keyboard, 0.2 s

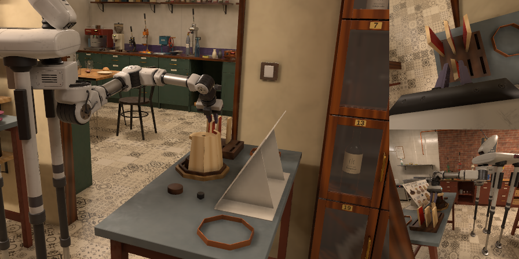R 97 425 1656, 21 82 53, 93 0 -37, 22. Base. Camera 587, 1 27 96, 100 -3 0

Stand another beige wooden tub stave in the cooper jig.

> f1 x22
